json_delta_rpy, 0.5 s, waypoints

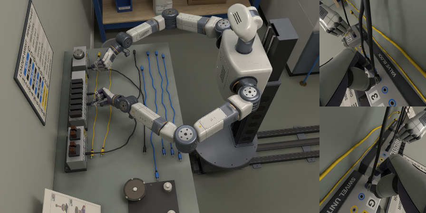R 781 -183 62, 95 -4 -31, 0 99 -15, 0, tips 15 36 125, 17 55 125, 7 45 63, -10 43 56, -22 42 51. L 781 57 64, 95 4 -31, 1 99 15, 0, tips 15 -36 125, 16 -55 126, 7 -45 63, -11 -43 56, -22 -42 51. Base. Camera 536 986 1322, -5 -57 -82, -99 12 -2

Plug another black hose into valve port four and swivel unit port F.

{"right": {"position": {"x": 0.0, "y": -0.5, "z": -1.1}, "rotation": {"roll": -0.1, "pitch": 0.1, "yaw": -0.1}, "thumb": {"thumb_x": 0.5, "thumb_y": 13.3, "thumb_z": -4.1}, "index": {"index_x": 1.7, "index_y": -12.3, "index_z": -4.6}, "middle": {"middle_x": 0.0, "middle_y": 0.0, "middle_z": -0.2}, "ring": {"ring_x": -0.1, "ring_y": 0.2, "ring_z": -0.1}, "little": {"little_x": 0.6, "little_y": 0.0, "little_z": 0.8}}, "left": {"position": {"x": -2.0, "y": 0.4, "z": -1.2}, "rotation": {"roll": 0.1, "pitch": 0.1, "yaw": 0.2}, "thumb": {"thumb_x": 0.6, "thumb_y": -13.4, "thumb_z": -4.3}, "index": {"index_x": 2.2, "index_y": 12.6, "index_z": -4.6}, "middle": {"middle_x": 0.0, "middle_y": 0.5, "middle_z": 0.3}, "ring": {"ring_x": -0.2, "ring_y": -0.2, "ring_z": -0.3}, "little": {"little_x": 0.5, "little_y": 0.1, "little_z": 0.5}}, "base": {"forward": 0.2, "left": 0.0, "turn_left": 0.0}}
